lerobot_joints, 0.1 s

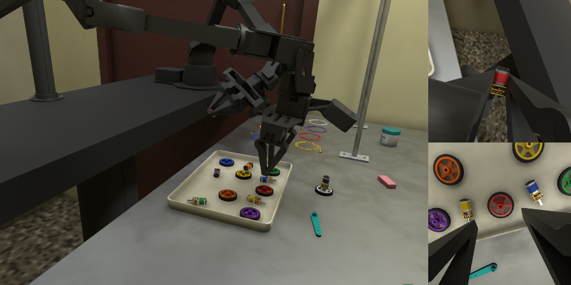R joints 39 59 39 4 87 37, 496 -106 62, -10 0 -99, -2 100 0, 44. L joints 39 41 84 56 78 85, 309 53 102, -63 -54 -56, -78 48 40, 11. Camera 607 -623 296, -37 86 -35, 91 41 4
{"right_j1.pos": 38.5, "right_j2.pos": 58.6, "right_j3.pos": 39.2, "right_j4.pos": 3.7, "right_j5.pos": 86.8, "right_j6.pos": 37.2, "right_grip.pos": 66, "left_j1.pos": 39.3, "left_j2.pos": 40.7, "left_j3.pos": 84.4, "left_j4.pos": 56.3, "left_j5.pos": 78.2, "left_j6.pos": 84.5, "left_grip.pos": 17}

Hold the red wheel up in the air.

{"right_j1.pos": 38.5, "right_j2.pos": 58.6, "right_j3.pos": 39.2, "right_j4.pos": 3.7, "right_j5.pos": 86.8, "right_j6.pos": 37.2, "right_grip.pos": 65, "left_j1.pos": 34.7, "left_j2.pos": 42.9, "left_j3.pos": 83.3, "left_j4.pos": 70.9, "left_j5.pos": 86.7, "left_j6.pos": 72.5, "left_grip.pos": 1}
